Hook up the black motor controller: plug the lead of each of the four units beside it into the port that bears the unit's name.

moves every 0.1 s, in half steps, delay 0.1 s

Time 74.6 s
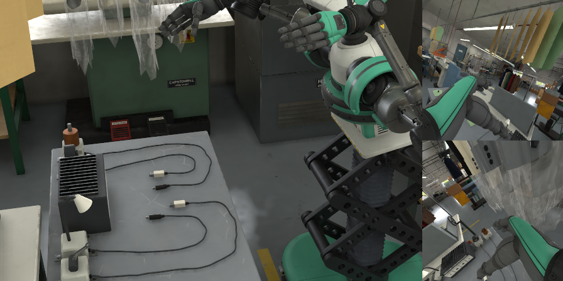C530 R471675705452551429421511561096t515488623i521606624m504606625r487607622l472604602e526687798 L535640608406534503517541589096t515512623i521394624m504394625r487393622l472396602e621698584

hold
B502503501
B506509503
B512518506
B517528509
B522537511
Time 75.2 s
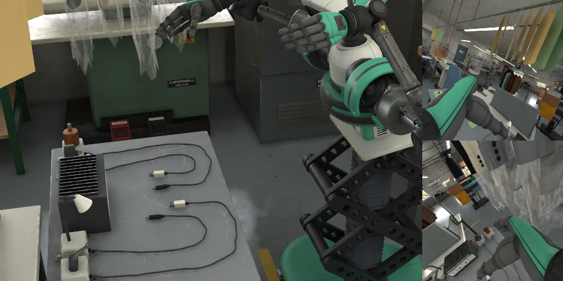C530 R468674696453551428420511560096t515488623i521606624m504606625r487607622l472604602e521687788 L535639600406534501516542590096t515512623i521394624m504394625r487393622l472396602e621698577

B527543513
B531549516
R499500498 L499500498 B533553517
B534556518
B535557518
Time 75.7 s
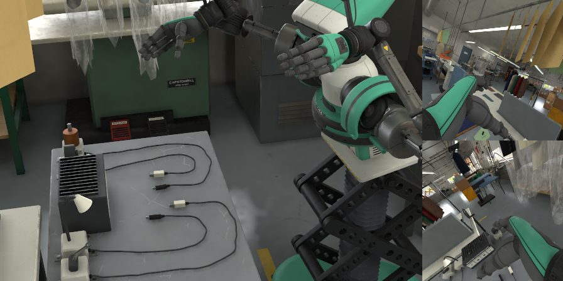C530 R459675661457551426418511555096t515488623i521606624m504606625r487607622l472604602e510687761 L530640569406534496511541590096t515512623i521394624m504394625r487393622l472396602e618698554

B535557518
B533554517
B531550517
B528545515
B525539512
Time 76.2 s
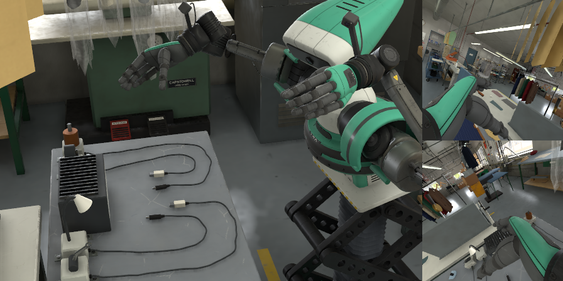C530 R451675615462552423414511549096t515488623i521606624m504606625r487607622l472604602e493687715 L528640528407534490505541591096t515512623i521394624m504394625r487393622l472396602e617698517

B520531510
B514523508
B508514505
hold
hold
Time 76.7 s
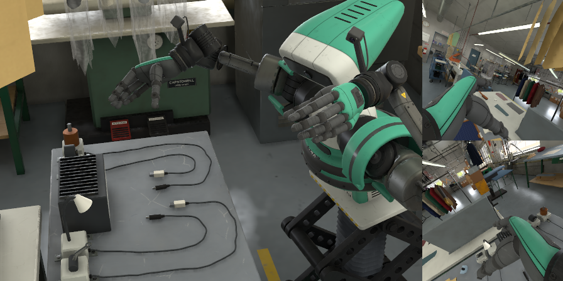C530 R449675598464552422413511547096t515488623i521606624m504606625r487607622l472604602e488687700 L529640513407534488503541591096t515512623i521394624m504394625r487393622l472396602e617698505

hold
hold
hold
hold
hold
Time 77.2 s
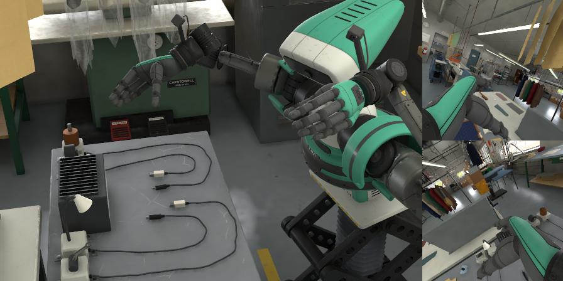C530 R449675599464551422413511547096t515488623i521606624m504606625r487607622l472604602e488687700 L528640514407534487503541591096t515512623i521394624m504394625r487393622l472396602e617698505

hold
hold
hold
hold
Ri499500500m500490500r500497501
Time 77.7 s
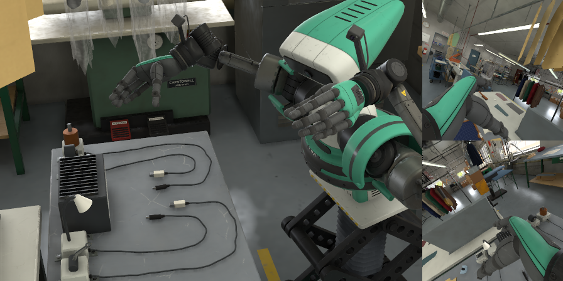C530 R449675599464551422413511547096t515488623i521606624m504606625r487607622l472604602e488687700 L529640514407534487503541591096t515512623i521394624m504394625r487393622l472396602e617698505

Ri497500500m500466493r500476499l501488505
Ri495500500m501446471r501442481l505457504
Ri495500500m502453457r502441455l507438480
Rm501475463r503465451l505452456
Rl502481460
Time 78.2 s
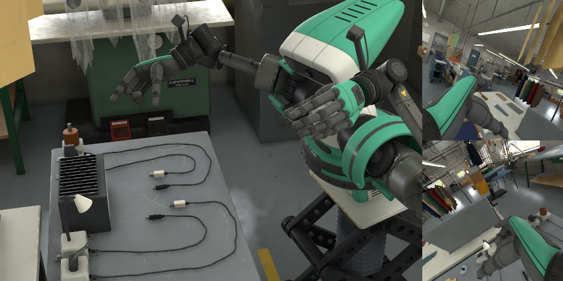C530 R449675600464551422413511547072t515488623i515605624m505545584r490540580l478540583e488687700 L529640514407534487503541591096t515512623i521394624m504394625r487393622l472396602e617698505

Rm501498493l501499477
Rm501500495l501500495
Rm500500496r500501496l500501496
Rr500500498l500500498
Rr500500498
R504506505502502499500t500505502i500494502r500500498l500500499
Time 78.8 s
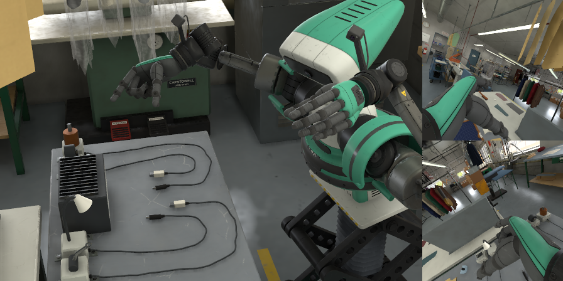C530 R449674600464551422413511547072t515488623i515605624m506543574r490540568l479539560e488687700 L529640514407534487503541591096t515512623i521394624m504394625r487393622l472396602e617698505

R510516513505508496500
R517532522508514494500t500509501i500491501
R526546530512520493500t500506500i500495500
R531560537515526490500t500509500i500492500
R534566540517528489500t500509497i500489491e506488501
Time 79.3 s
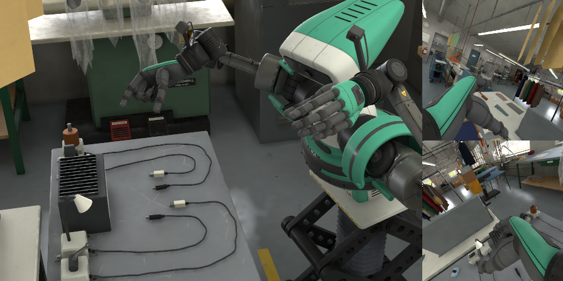C530 R453683605458558431420511558056t515498624i515595625m506543574r490540566l478539559e488688701 L529640514407534487503541591096t515512623i521394624m504394625r487393622l472396602e617698505

R534570540519528488500t500511490i500488488e511470504
R534570540517530486500t500513483i501490484e514460502
R534570540517530486500i501490490e516454495
R532572538519530488500t500510492i501492495e517452492
R531572537519528488500t501506499i500501500e516454485
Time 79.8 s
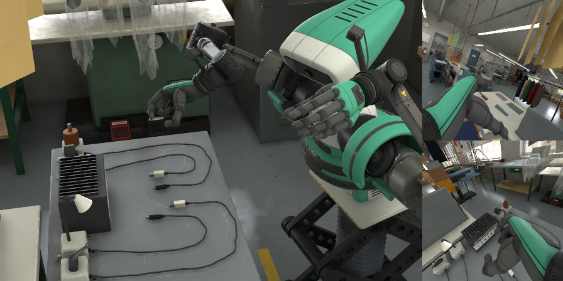C530 R461703617449572454440508579029t516516608i516575608m506543574r490540566l478539559e492677701 L529640514407534487503541591096t515512623i521394624m504394625r487393622l472396602e617698505

R531574537519528485500t501510497i501493497m500500498r500500499l501500499e514458479
R528572536519530485500t500500499i500497499m501500500r500500501l501500500e515456470
R528574536517530486500t500501499i500495500m500500501r500500501e516456465
R526566530516526488500i500497501m500500501l500500501e514462463
R520550522513520490500t500502500e510472467
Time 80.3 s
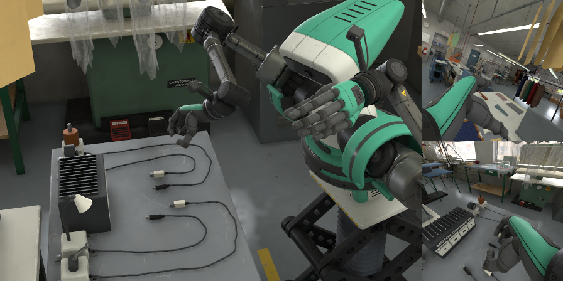C530 R469723628448583481464499593019t516522606i517570608m506543574r490540566l479539559e496666693 L529640514407534487503541591096t515512623i521394624m504394625r487393622l472396602e617698505

R512534516508514494500t501503500i500499500e507480474
R507522509505508496500t501511497i502489496m500500498r500500498l500500498e506486482
R504512505503504498500t500501500i500499500m500501500r500500499l500500499e504492489
Rt500503499i500497499m500501500
Rt500497502i499505502m500500501r500500501l500500501
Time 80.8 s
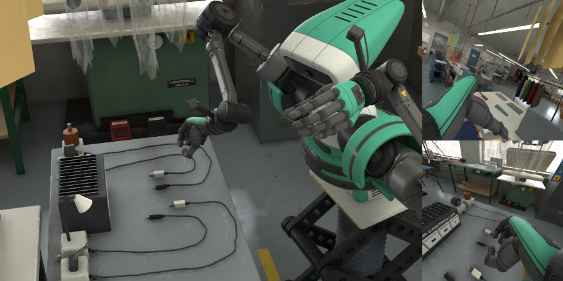C530 R472730632450586491473495596010t517528605i518564607m506544573r490540565l479539559e498663689 L529640514407534487503541591096t515512623i521394624m504394625r487393622l472396602e617698505

Rt500498501
hold
hold
hold
R496508508500500497500e504496505
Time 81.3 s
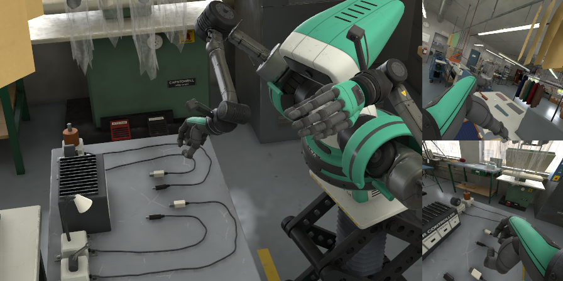C530 R472730632450586491473495596014t517526606i517567608m506544574r490540566l478539559e497663689 L529640514407534487503541591096t515512623i521394624m504394625r487393622l472396602e617698505

R490516516e506494508
R481528525502500496500e505496513
R476540531502502493500e498508517
R476550534502502493500e489520519
R476556531502502493500e485524517
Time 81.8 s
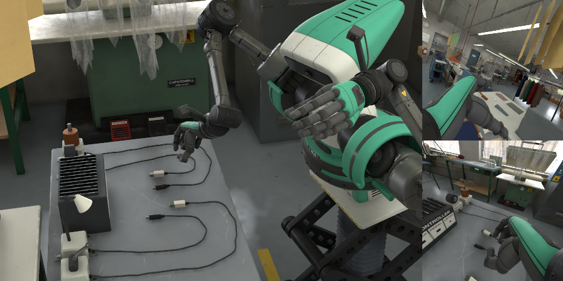C530 R467739638454589492473495596014t517526606i517567608m506544574r490540566l478539559e497664693 L529640514407534487503541591096t515512623i521394624m504394625r487393622l472396602e617698505

R483548524501500494500e487524510
R490536516502500496500e486526511
R495520509e489520509
R497510502
R500504500
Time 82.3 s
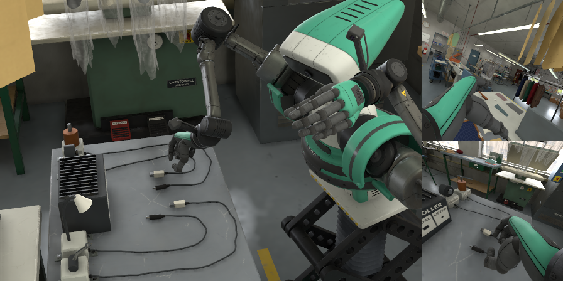C530 R464748642457590494473494596014t517526606i517567608m506544574r490540566l478539559e494670695 L529640514407534487503541591096t515512623i521394624m504394625r487393622l472396602e617698505

hold
R500500500499500498500
hold
hold
hold
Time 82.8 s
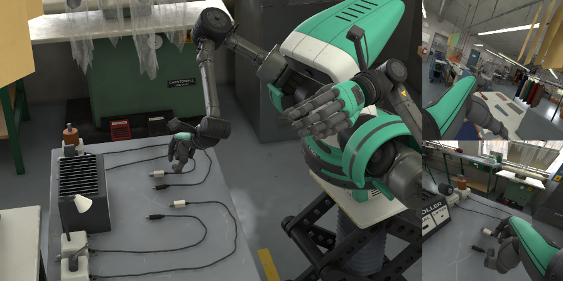C530 R464748642458590493473495596014t517526606i517567608m506544574r490540566l478539559e494670695 L529640514407534487503541591096t515512623i521394624m504394625r487393622l472396602e617698505

R488506497499502498500
R474518495499502496500
R464538493498502491500
R461554492497502490500
R474554495495500491500
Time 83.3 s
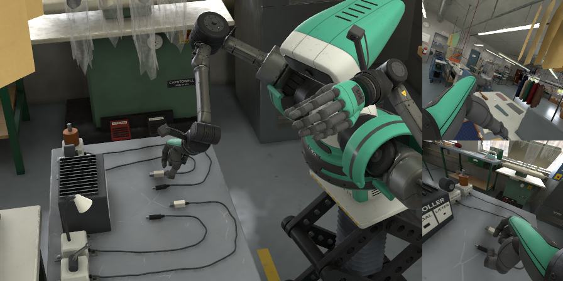C530 R457756641463593493475498597014t517526606i517567608m506544574r490540566l478539559e491674693 L529640514407534487503541591096t515512623i521394624m504394625r487393622l472396602e617698505

R489544499496500495500
R497528500499500498500
R500518500
hold
hold
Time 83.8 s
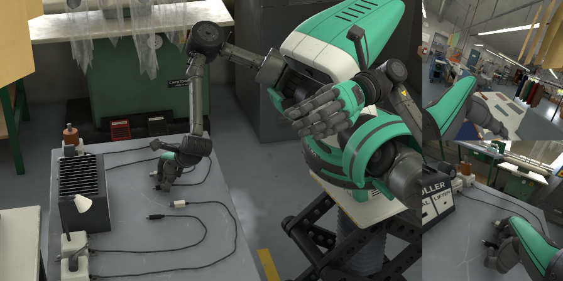C530 R456763641465593491475500597014t517526606i517567608m506544574r490540566l478539559e489678692 L529640514407534487503541591096t515512623i521394624m504394625r487393622l472396602e617698505

hold
R500502500
R500506500
R500508500
R500508500
R500508500
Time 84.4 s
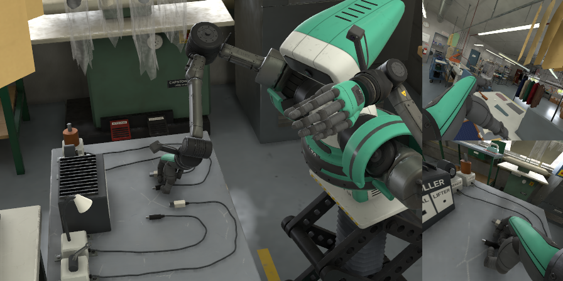C530 R456765641465593491475500597014t517526606i517567608m506544574r490540566l478539559e489679691 L529640514407534487503541591096t515512623i521394624m504394625r487393622l472396602e617698505

R500508500
R500508500
R500508500
R500498500
Ri500501500
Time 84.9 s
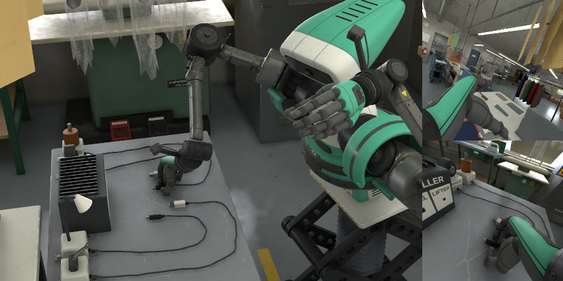C530 R456766640465593491475500597014t517526606i517567608m506544574r490540566l478539559e489680691 L529640514407534487503541591096t515512623i521394624m504394625r487393622l472396602e617698505

R500500500
hold
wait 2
R500498500t500503500i500497500
Ri500498499r500500499
Rt501505498i501495498m500500497r500500497l501500498
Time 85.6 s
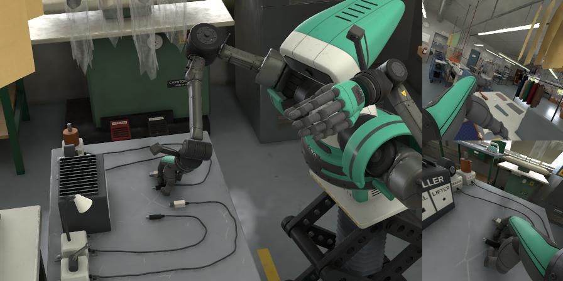C530 R456766640465593491475500597012t517528606i517567608m506543574r490540566l478539559e489680691 L529640514407534487503541591096t515512623i521394624m504394625r487393622l472396602e617698505

Rt501507497i501493497l501500497
Rt500499500i500499501m500500501r500500501l500500501
Rt500500502i500497502l500500502
Rt500500502i500497502
Rt500503501
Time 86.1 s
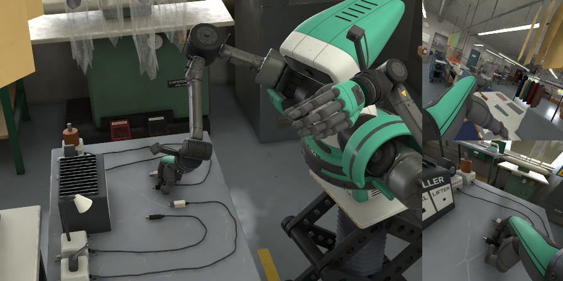C530 R456766640465593491475500597006t518531606i518562608m506543574r490540566l479539559e489679691 L529640514407534487503541591096t515512623i521394624m504394625r487393622l472396602e617698505

Rt500504500i501495500
Rt500503500i501495500
Rt500501498i500498498
Rt501505496i501495496m500500497r500500498l500500498
Rt501508495i501493495r500500497l501500497
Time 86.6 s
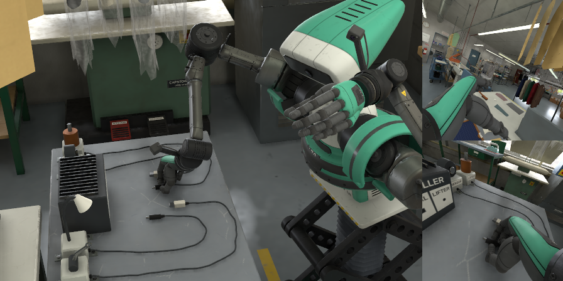C530 R456766640465593491475500597003t517533606i518558608m506543574r490540566l479539560e489679691 L529640514407534487503541591096t515512623i521394624m504394625r487393622l472396602e617698505

R500498500m500500497r500500497
R500488500t501508497i502492497m500500497r500500497l501501497
R498476501m500500497r500500497
R491460505500504500500m500500497r500500497l500500498
R479448506499508498500m500500497r500500497l500500498
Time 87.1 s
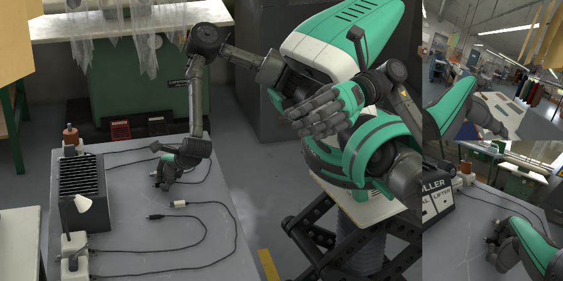C530 R455763641465593491475500597001t518534606i520557608m506544569r490540561l479540555e490678692 L529640514407534487503541591096t515512623i521394624m504394625r487393622l472396602e617698505

R452452507500510497500
R428468508500512497500m500500497r500501498l500501498
R415488505502512499500
R418502498502512499500
R435506495500508500500m500501498r499501498l500501499
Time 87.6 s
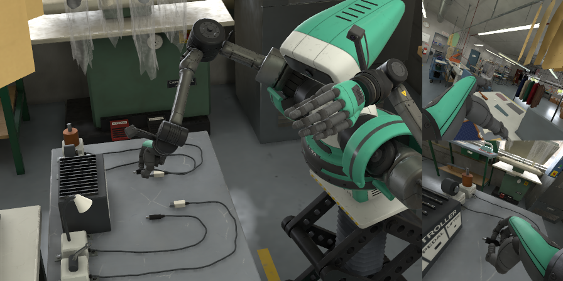C530 R439754642467594495485500599001t518534606i520557608m506544564r491541558l479541552e489679690 L529640514407534487503541591096t515512623i521394624m504394625r487393622l472396602e617698505

R455506494500504500500
R475502497
R489500499i500492495r500502499
R496500501
hold
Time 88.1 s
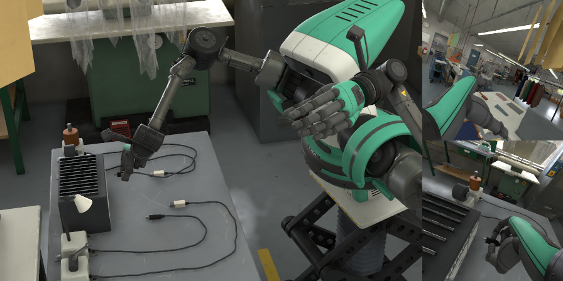C530 R430755641467594496488500599002t518534606i519557608m506545563r490542556l478542551e487681686 L529640514407534487503541591096t515512623i521394624m504394625r487393622l472396602e617698505

R500500500
hold
hold
R498500497
R492500493500498500500
R484500492500496500500
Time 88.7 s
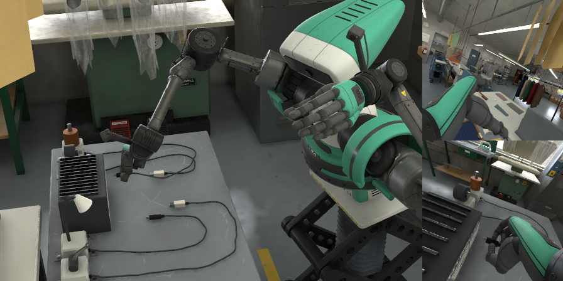C530 R429756641467594496488500599002t518534606i518557607m506545563r490543556l478542551e487681685 L529640514407534487503541591096t515512623i521394624m504394625r487393622l472396602e617698505

R479498493
R484498495498498501500
R490498497
R493500498
R492500499
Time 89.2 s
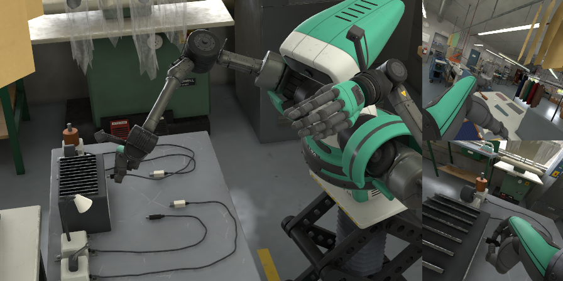C530 R425755639467594495486500599002t518534606i518557607m506545563r490543556l478542551e487682684 L529640514407534487503541591096t515512623i521394624m504394625r487393622l472396602e617698505

R492500499500504500500
R492498499500506500500
R493500498
R494500499
hold
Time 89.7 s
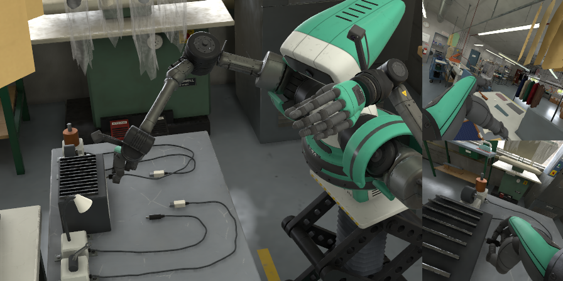C530 R424755639466594496489500599001t517534606i518557607m506545563r490543556l478542551e486683682 L529640514407534487503541591096t515512623i521394624m504394625r487393622l472396602e617698505

hold
R494500499500502500500t504516492i503486492m500500501r500500501
R492500499500504500500t505525483i505478483m500500502l500500501
R489500499500508500500t506530478i507474478m500500501
R487500500500512500500l500500499
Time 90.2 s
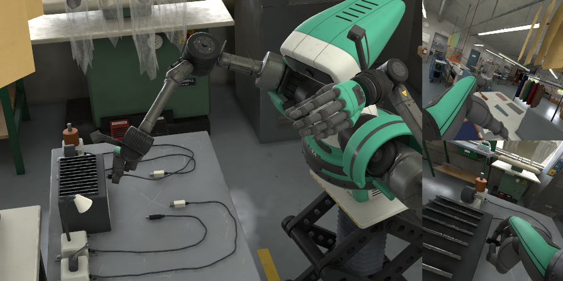C530 R423756639466594497492500600001t517535605i518557607m506545564r490543557l478542552e486683681 L529640514407534487503541591096t515512623i521394624m504394625r487393622l472396602e617698505

R484498500500512500500i507472477m500500499r500500499
R479498499500512500500t507529478
R476500498501512502500
R477500500500510500500
R480500500
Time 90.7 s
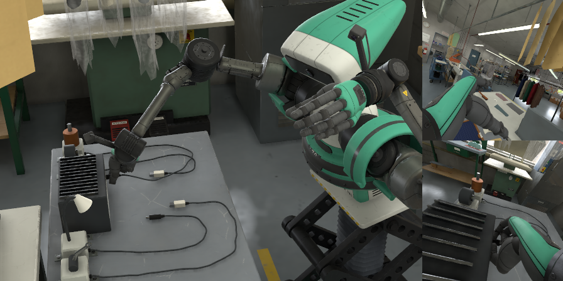C530 R422755638467594501502500600000t514537605i518558608m506545563r490543556l478542551e485686676 L529640514407534487502541591096t515512623i521394624m504394625r487393622l472396602e617698505

hold
hold
R478500502500514500500
R477500500500524500500
R477500500501518502500
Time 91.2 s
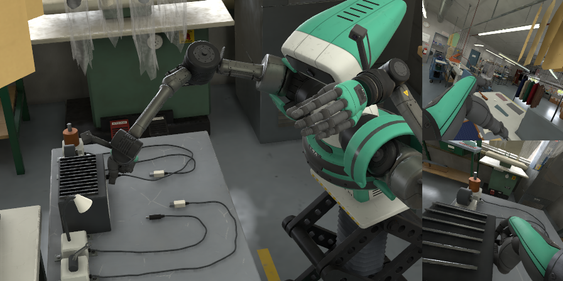C530 R421755638467594504511500599000t511538605i518559608m506545563r490543556l478542551e485687673 L530640514407534487502541591096t515512623i521394624m504394625r487393622l472396602e617698505

hold
hold
hold
R488500504500490500500
R495500507500480500500e505478526
R502500506500476500500
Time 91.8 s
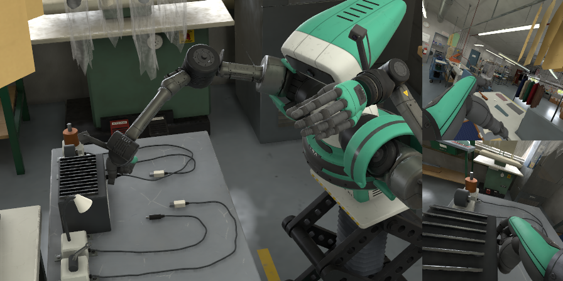C530 R421755638466594503508500600000t511538605i518559608m506544563r490543556l478542551e485686674 L529640514407534487503541591096t515512623i521394624m504394625r487393622l472396602e617698505

R505500506500476500500
R504500505499484498500
Rt508527478m500501499
R502498503500498500500
hold
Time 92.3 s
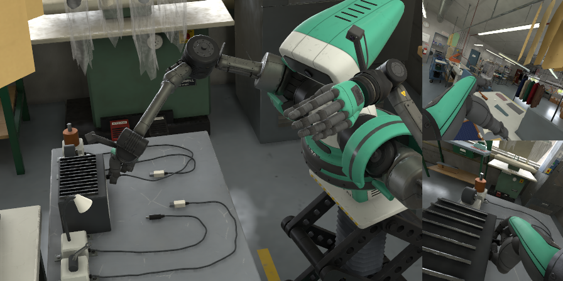C530 R422756638466594498495500600000t514538605i519558607m506545563r490543556l478542551e486683679 L528640514407534487503541591096t515512623i521394624m504394625r487393622l472396602e617698505

hold
Rt506522484i505476483
Rt502508496i502491496
Rt500499500i500500501
Rt500499500i499501500
Rt500499499i499502499
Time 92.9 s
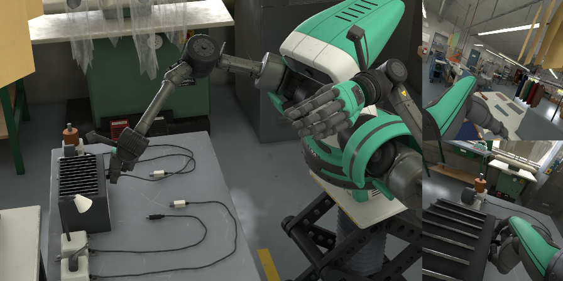C530 R422755639466594498494500600002t514535606i519560609m506545562r490543556l478542551e486683679 L529640514407534487503541591096t515512623i521394624m504394625r487393622l472396602e617698505

Rt500499499i500502499
Rt500496500i499504500m500499502r500499501l500499501
Rt502495501i499504500m500498506r500497503
Rt503496501i499502500m500498507r500498506l500499504
Rt503499501m500499507r500499504
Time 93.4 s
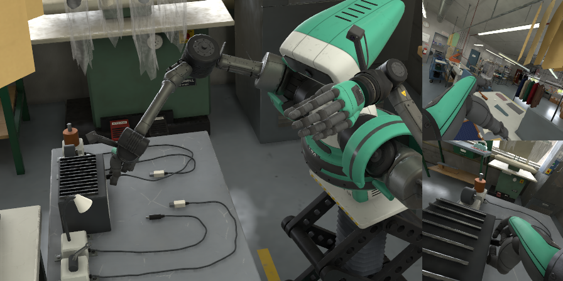C530 R422755639466594498494500600009t515530606i518564608m506543568r490540559l478540552e486683679 L529640514407534487503541591096t515512623i521394624m504394625r487393622l472396602e617698505

Ri500499500m500500506r500500503l501499506
Rr500500502
Rr500500502l501499504
Rr500500502
Rm500501501r500500502
R500498500r500500502
R502488499
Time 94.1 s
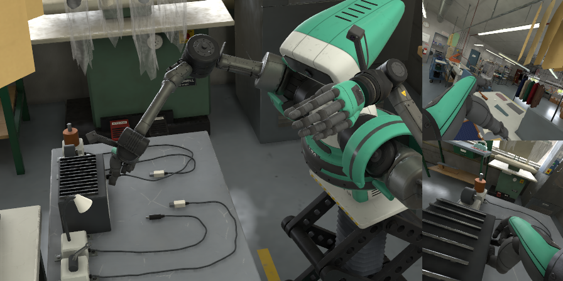C530 R422755639466594498494500600008t517530607i518564608m506544573r490540565l479539560e486683679 L529640514407534487503541591096t515512623i521394624m504394625r487393622l472396602e617698505

R506476498t500497500i500503500
R520460490t500496500i500504500
R535450480501500502500
R553454464502498503500
R566466448502498506500m500499500
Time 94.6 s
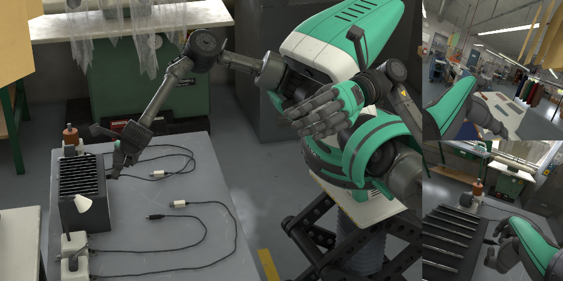C530 R427746636465594499494499600014t517527607i518567608m506544574r490540566l479539560e488678679 L528640515407534487503541591096t515512623i521394624m504394625r487393622l472396602e617698505

R573480441502498506500
R576492438502498506500
R575502437502498506500
R573508438502496506500e509492447
R571516442
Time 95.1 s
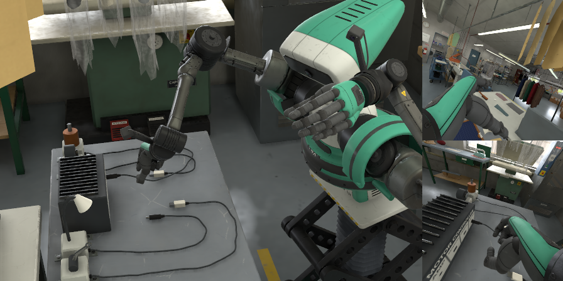C530 R447743619460591499492497600014t517527607i518568608m506543574r490540566l479539560e490674669 L529640514407534487503541591096t515512623i521394624m504394625r487393622l472396602e617698505

R568518444501498504500
R554518455501498504500
R537514469501498502500
R520510484
R511504491500500500500
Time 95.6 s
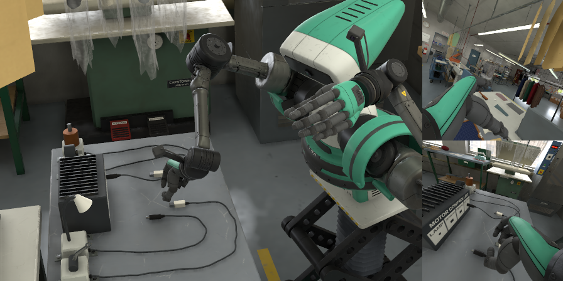C530 R461747608456590500490495599014t517527607i518568608m506543574r490540566l479539560e492675659 L529640514407534487503541591096t515512623i521394624m504394625r487393622l472396602e617698505

hold
hold
hold
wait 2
R486512498499500498500
R470528498498500494500
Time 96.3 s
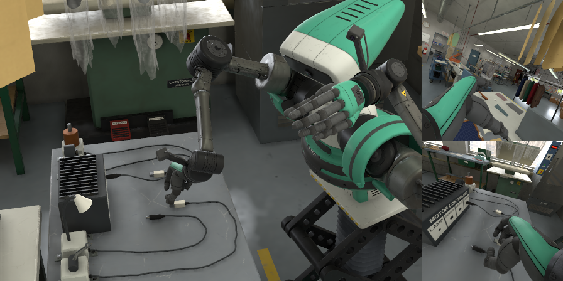C530 R462748607456590500490495599014t517527607i518568608m506543574r490540566l479539560e492677658 L529640514407534487503541591096t515512623i521394624m504394625r487393622l472396602e617698505

R464554496495502491500
R465572497494502489500
R476568498495500491500
R490550500
R500528500
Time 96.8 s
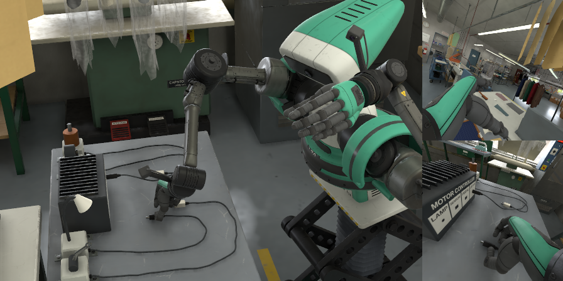C530 R454763606464593497491499600014t517527607i518568608m506543574r490540566l479539560e489686656 L528640514407534487503541591096t515512623i521394624m504394625r487393622l472396602e617698505

R502514499
R500504500
hold
hold
Rt500502499i500498499
R498498501t500505498i500495498m500500498r500500499l500501498
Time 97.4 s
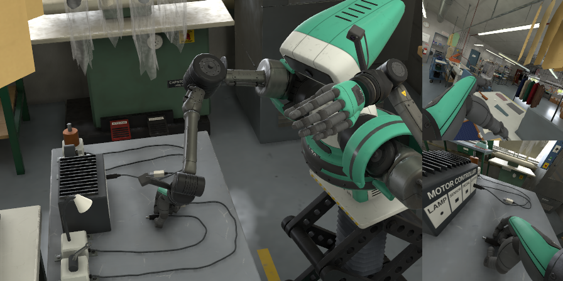C530 R454766606464593497490500600013t517527606i518567608m506543574r490540566l479539560e489687656 L529640514407534487503541591096t515512623i521394624m504394625r487393622l472396602e617698505

Rt501508498i501492497m500500497r500500497l501500497
Rt501508498i501493498m500500497l501500497
Rt500496502i500502502m500500499r500500499l501500500
Rt499496502i499503502m500500503r500500503l500500503
Rt500498501i500499501m500500502r500500502l500500502
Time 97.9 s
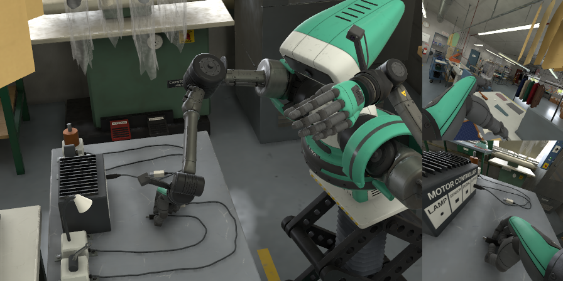C530 R454766606464593497490500600006t518531605i518562607m507543571r490540563l479539557e489687656 L529640514407534487503541591096t515512623i521394624m504394625r487393622l472396602e617698505

Rt500505498i501493498m500501498r500501499l500501499
Rt500502500i500497500m500501501r500500501l500500501
Rt500503501i500496501
Rt500501500i500499500l500500501
R502496499t501504498i501496498m500500498r499501498l500500498
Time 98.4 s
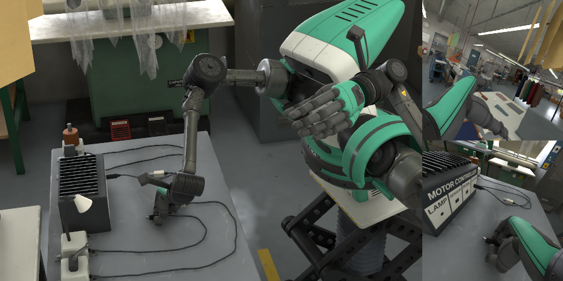C530 R454766606464593497490500600003t518533606i518558608m507544574r491540566l479539560e489687656 L529640514407534487503541591096t515512623i521394624m504394625r487393622l472396602e617698505

R502486499t501507496i502494496m500500497r500500497
R497472500m500500497r500500497l501500497
R490452500499500498500t500508497i501492497m500500497r500500497
R479444499500498497500m500500497r500500497l501501498
R451458495m500500497r500500497l500500498
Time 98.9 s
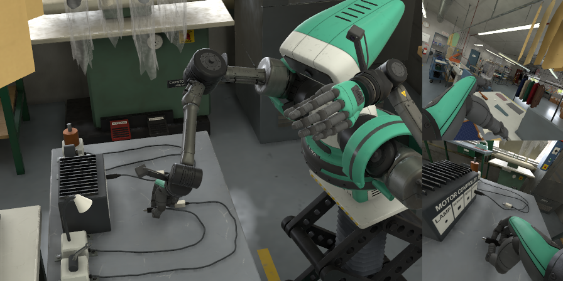C530 R452757606465593497490500599001t518534606i519558608m507544569r490540561l479540556e489683658 L529640514407534487503541591096t515512623i521394624m504394625r487393622l472396602e617698505

R427482491500498497500i501492496m500500497r500500497l500500498
R431498490
R451502493500498500500t501508496m500500497r500501497l500501498
R472502497
R489500499
